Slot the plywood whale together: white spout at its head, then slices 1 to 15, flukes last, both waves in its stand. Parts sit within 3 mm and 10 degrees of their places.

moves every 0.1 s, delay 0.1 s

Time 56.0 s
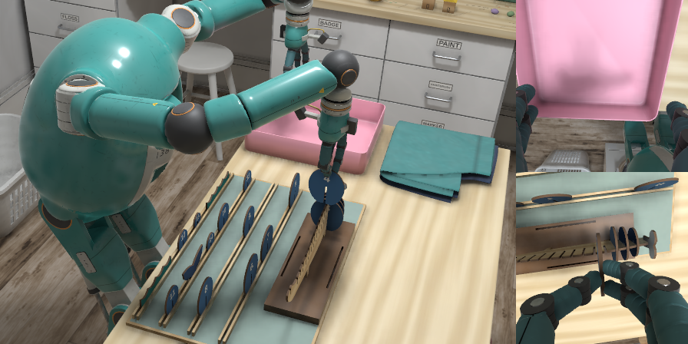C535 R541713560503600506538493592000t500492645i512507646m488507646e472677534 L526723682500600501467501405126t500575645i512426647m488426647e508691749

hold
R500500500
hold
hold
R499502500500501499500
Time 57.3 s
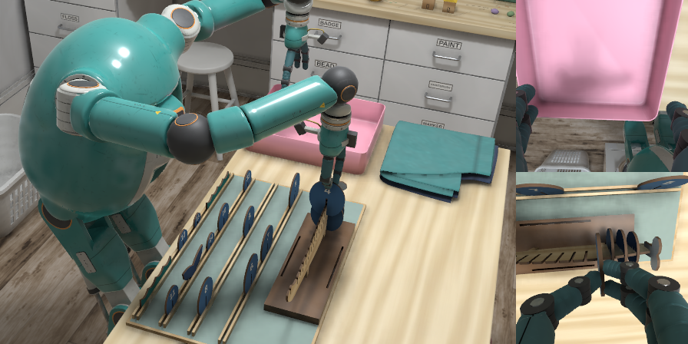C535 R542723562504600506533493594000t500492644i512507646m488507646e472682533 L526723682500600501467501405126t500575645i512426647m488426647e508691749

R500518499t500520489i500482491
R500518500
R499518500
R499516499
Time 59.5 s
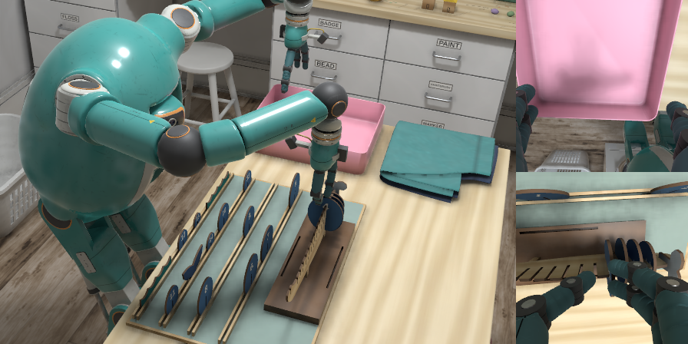C535 R538730560504600507533492594011t500485645i512514647m488513646e469686528 L526723682500600501467501405126t500575645i512426647m488426647e508691749

R500515499
R500510499
Rm500503502
R499505499
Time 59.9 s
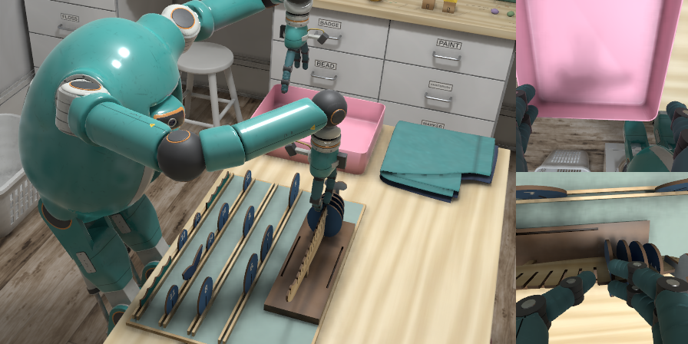C535 R538734560504600507533492594012t500485645i512514647m488513645e468688527 L526723682500600501467501405126t500575645i512426647m488426647e508691749

hold
hold
R499499501500503501500m500504503
R498492505500507501500
R497490514499516501500
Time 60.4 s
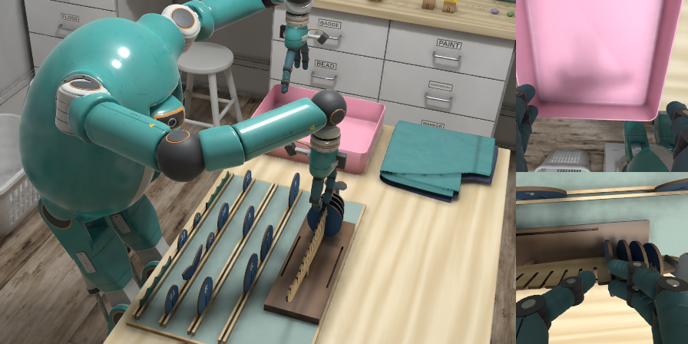C535 R538734560504600507535492593012t500485645i512514647m488514646e468688527 L526723682500600501467501405126t500575645i512426647m488426647e508691749

R495492522499526501500m500499500e504490506
R494498526499531502500m500498499
R494500527499533501500m500498498
R494502528499534501500
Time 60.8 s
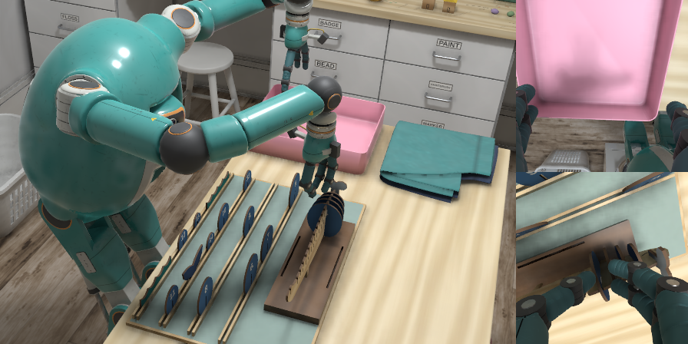C535 R536730569504600505565494576013t500485645i512514647m488516648e470685529 L526723682500600501467501405126t500575645i512426647m488426647e508691749

R494503527499534501500
R494504527499533502500
R493504527500533502500e509497512
R493506527500533501500e508495512
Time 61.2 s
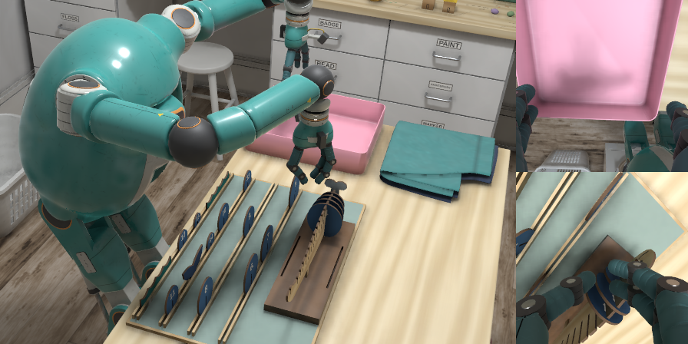C535 R534732581504600502594496535012t500485645i512514647m488515646e474684534 L526723682500600501467501405126t500575645i512426647m488426647e508691749

R494507526500533501500
R494508525501531501500
R495510522501527501500
R496509515500520500500
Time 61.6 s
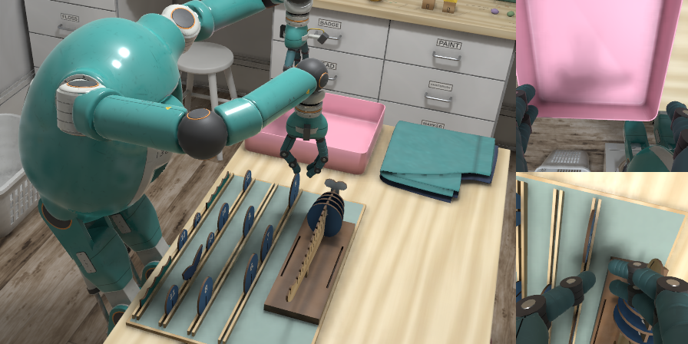C535 R531735593503600501599497487012t500485645i512514647m488515646e477683539 L526723682500600501467501405126t500575645i512426647m488426647e508691749

R498508509500512500500
R499505504500506500500
R500502501
hold
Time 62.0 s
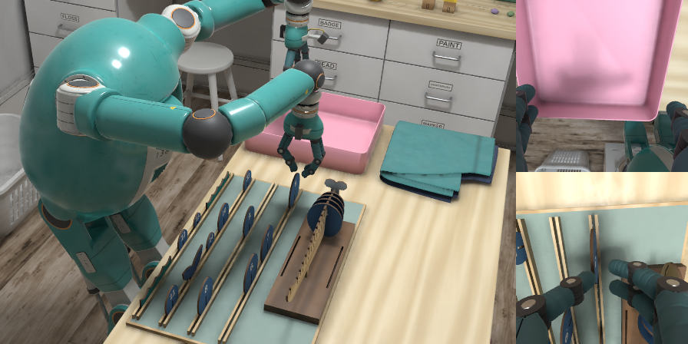C535 R530738597503600501594498467012t500485645i512514647m488515646e479684541 L526723682500600501467501405126t500575645i512426647m488426647e508691749

hold
R496502502501499501500
R492505505502498501500
R494510504
R498514501t500503501i500496500m500496500
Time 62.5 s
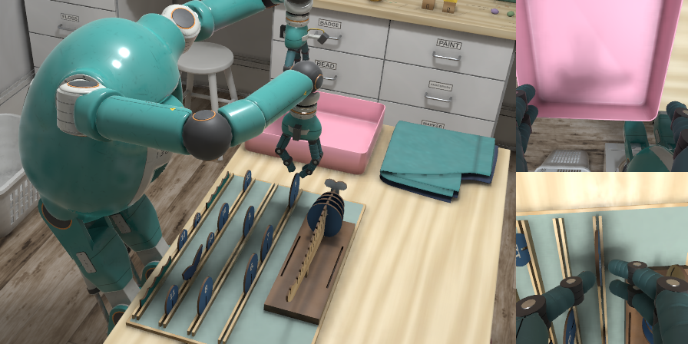C535 R528739598502600502595499468012t500485645i512514647m488515646e479685541 L526723682500600501467501405126t500575645i512426647m488426647e508691749

R500512500t500504501i500495500
R500507500t500504500i500495500m500495500
Rt500505500i500495500m500495500
Rt500505500i500495500m500495500
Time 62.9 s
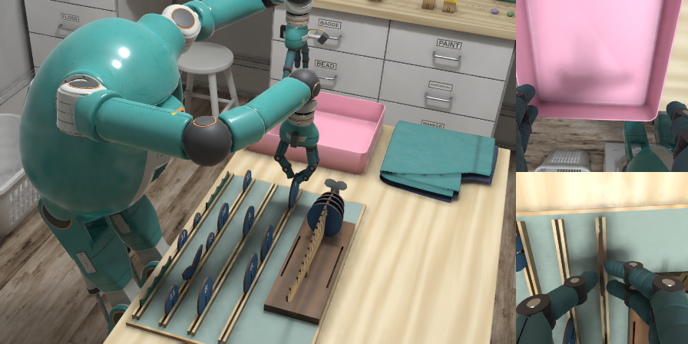C535 R528744599502600502595499468005t500488646i512510647m488511646e479688540 L526723682500600501467501405126t500575645i512426647m488426647e508691749

Rt500503500i500495500m500495500
Rt500505498i500496498m500497499
R500499500t500513493i500490495m500491495
R500491500t500521488i500484492m500485492
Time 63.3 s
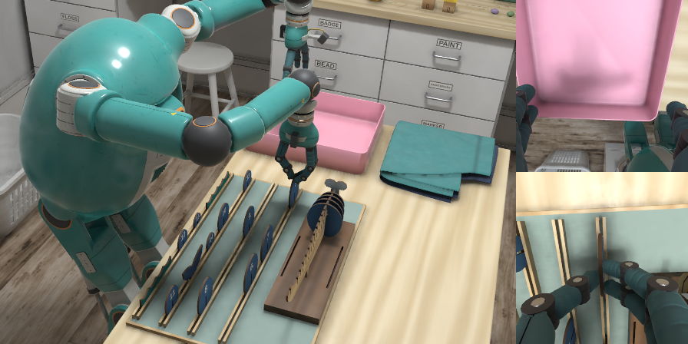C535 R527744599502600502595499468001t500490646i512508647m488508647e479688540 L526723682500600501467501405126t500575645i512426647m488426647e508691749

R501480498500498500500t500522487i500483491m500483491
R503472491500490500500t500522488i500482491
R506469482500481499500e493484494
R508470477500475499500
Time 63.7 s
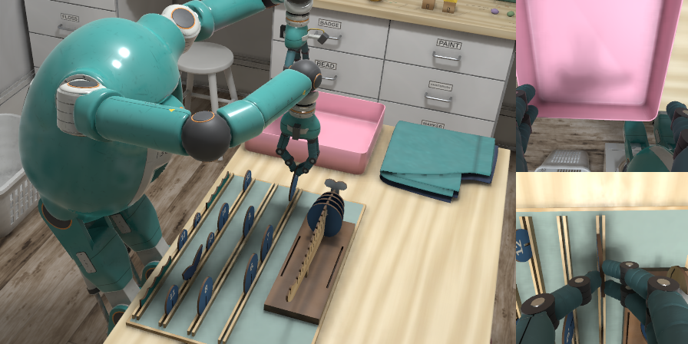C535 R528736597502600502597499474000t500492645i512507647m488507646e478684540 L526723682500600501467501405126t500575645i512426647m488426647e508691749

R509472474500472499500
R509474474500471499500
R509475473500471499500
R509477473500470499500
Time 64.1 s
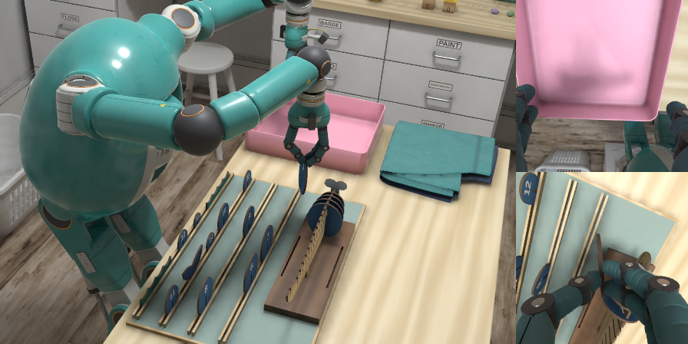C535 R532723586503600503599497515000t500492645i512507647m488507646e474679537 L526723682500600501467501405126t500575645i512426647m488426647e508691749

R509478473500470499500
R509480473501469499500e495492497
R509482472501468499500
R510484471501468498500
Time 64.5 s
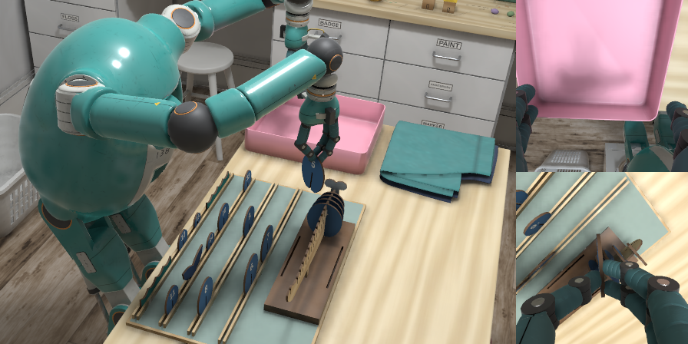C535 R535714574503600504582495557000t500492645i512507647m488507646e472677535 L526723682500600501467501405126t500575645i512426647m488426647e508691749

R510489471501468499500
R509497473501470499500
R507505477501474499500
R505512485500483499500
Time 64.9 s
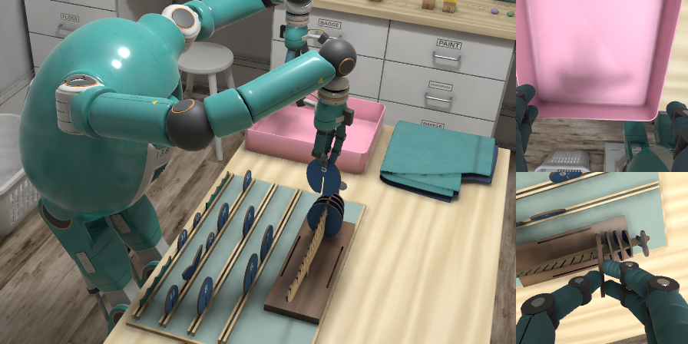C535 R539709561502600507547493588000t500492645i512507647m488507646e472676534 L526723682500600501467501405126t500575645i512426647m488426647e508691749

R503514493500492499500
R501510499
hold
R499500500499500500500
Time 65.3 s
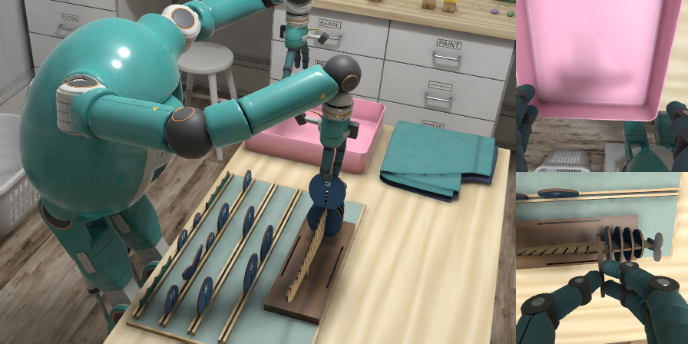C535 R541714557502600508533492594000t500492645i512507647m488507646e472679533 L526723682500600501467501405126t500575645i512426647m488426647e508691749

hold
R500500500
R500502501
R499505501
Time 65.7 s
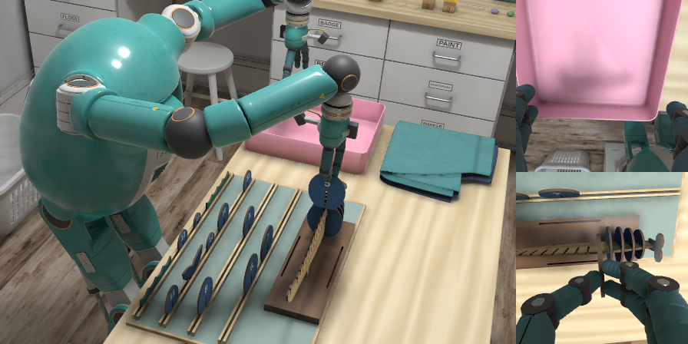C535 R541714557502600507533493594000t500492645i512507647m488507646e472679533 L526723682500600501467501405126t500575645i512426647m488426647e508691749

R498510500
R499513500
R500515500e498504496
R500516500
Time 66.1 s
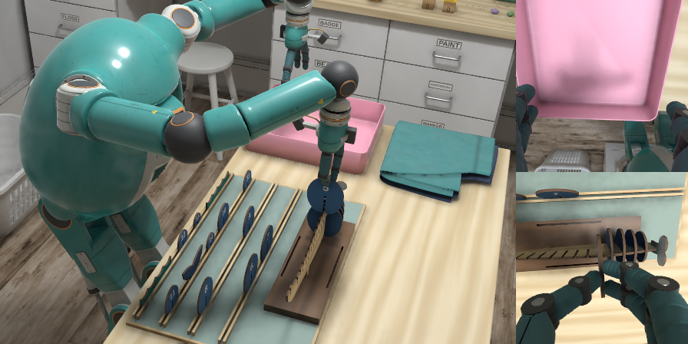C535 R540718557502600507533493594000t500492645i512507647m488507646e471681532 L526723682500600501467501405126t500575645i512426647m488426647e508691749

R500517500
R500517500
R500517499
R500517500
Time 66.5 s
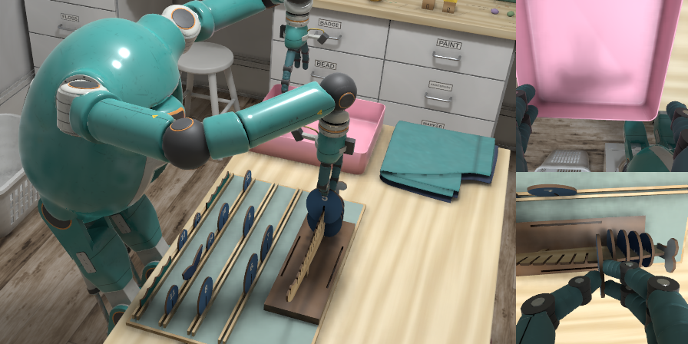C535 R540724557502600507533493594000t500492645i512507647m488507646e471684530 L526723682500600501467501405126t500575645i512426647m488426647e509691749

R499517500t500521488i500481490
R499519499
R500515499
R500509499
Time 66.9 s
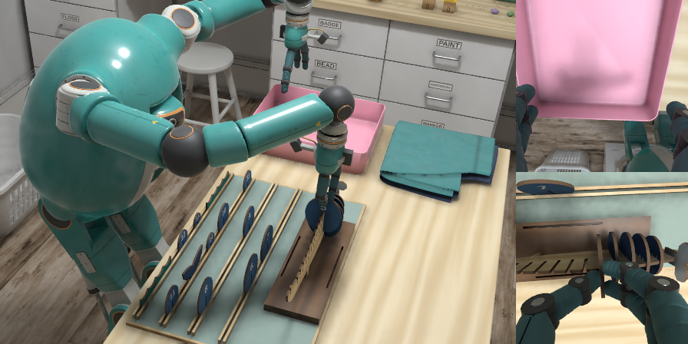C535 R540731558502600507533493594000t500492645i512507646m488507646e470687529 L526723682500600501467501405126t500575645i512426647m488426647e508691749

hold
hold
R500502499
hold
Rt500516492i500486493m500487494
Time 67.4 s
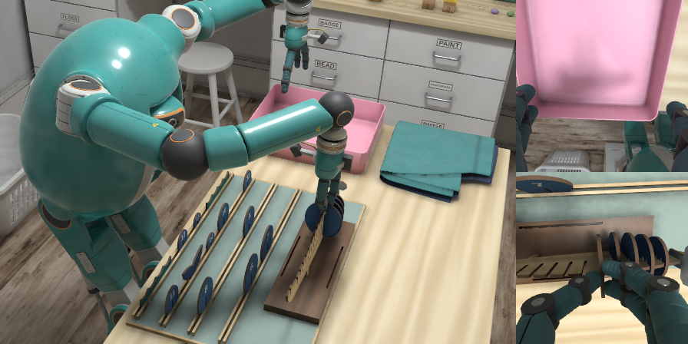C535 R540733558502600507532493594000t500492645i512507646m488507646e470688529 L526723682500600501467501405126t500575645i512426647m488426647e509691749

Rt500506498i500495498m500495498
R500500499t500499500i500501500m500501500
Rt500498500i500502500m500502500
R500499500t500497500i500503500m500503500
R500494500t500496500i500503500m500503500
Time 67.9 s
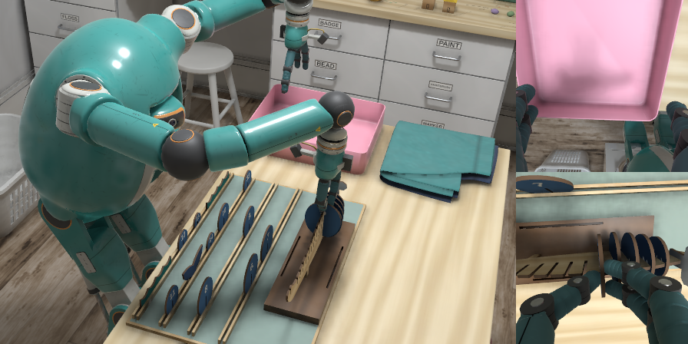C535 R540733557502600507533493594002t500491645i512510647m488510646e470688529 L526723682500600501467501405126t500575645i512426647m488426647e509691749

R500490500t500495500i500505500m500504500
R499488500i500503500
R497490499
R493494495
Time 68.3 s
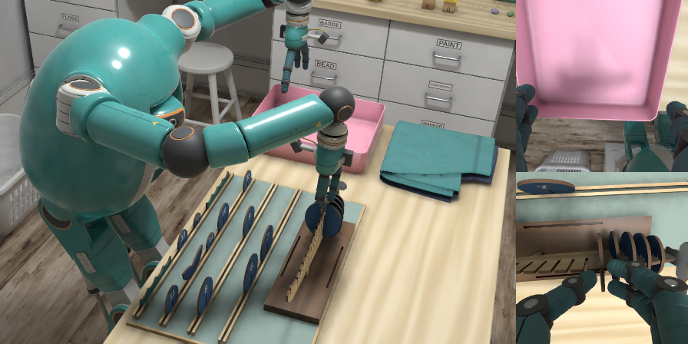C535 R540730557502600507533493594010t500486645i512513647m488513646e470687529 L526723682500600501467501405126t500575645i512426647m488426647e509691749

R489500493
R492507495
R497512498
R500513500
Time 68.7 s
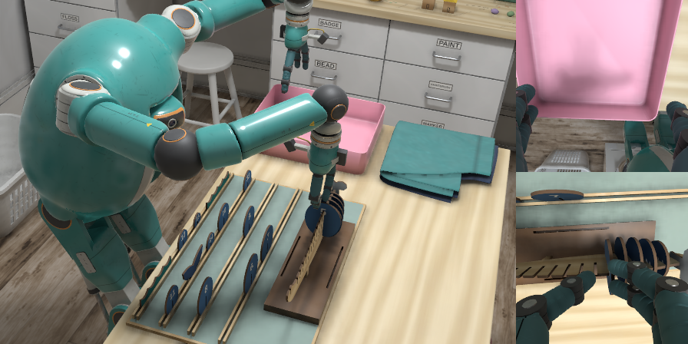C535 R537729555502600507533493594012t500485645i512514647m488514646e467687526 L526723682500600501467501405126t500575645i512426647m488426647e509691749

R500513500e499503499
R500511499
R500508499m500501501
hold
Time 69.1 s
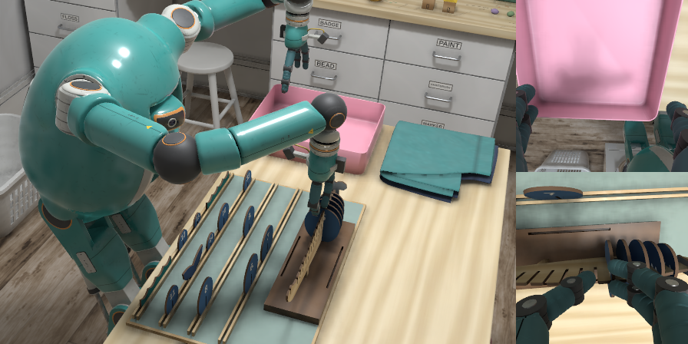C535 R537733555502600507532493594012t500485645i512514647m488514646e467688525 L526723682500600501467501405126t500575645i512426647m488426647e508691749

hold
Rm500502502
hold
R499503499500501501500
R497498497500503501500m500503502
